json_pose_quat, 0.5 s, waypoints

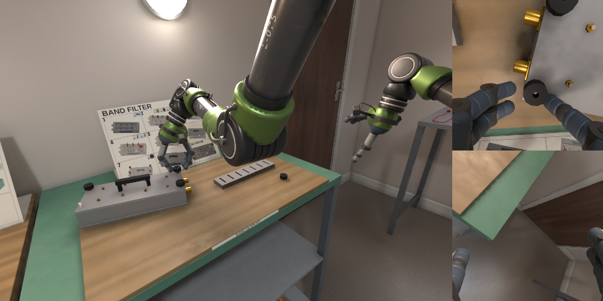R 392 -221 146, 67 -7 -74, 62 -48 62, 126, tips 0 -75 146, 12 74 147, -12 74 147. L 600 324 89, -1 1 -100, -5 100 1, 30, tips 0 26 147, 12 -21 147, -12 -21 147. Base. Camera -70 411 404, 86 -34 -38, -39 -92 -6
{"right": {"position": [0.392, -0.221, 0.146], "rotation": [0.213, 0.808, 0.464, 0.295], "gripper": 0.126, "thumb": [0.000, -0.075, 0.146], "index": [0.012, 0.074, 0.147], "middle": [-0.012, 0.074, 0.147]}, "left": {"position": [0.600, 0.324, 0.089], "rotation": [0.003, 0.026, -1.000, -0.004], "gripper": 0.030, "thumb": [0.000, 0.026, 0.147], "index": [0.012, -0.021, 0.147], "middle": [-0.012, -0.021, 0.147]}, "base": [0.000, 0.000, 0.000]}

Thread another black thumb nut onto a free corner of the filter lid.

{"right": {"position": [0.394, -0.221, 0.146], "rotation": [0.212, 0.808, 0.464, 0.294]}, "left": {"position": [0.571, 0.322, 0.089], "rotation": [0.003, 0.026, -1.000, -0.002], "gripper": 0.027, "thumb": [0.000, 0.022, 0.145], "middle": [-0.012, -0.021, 0.146]}, "base": [0.000, 0.000, -0.002]}
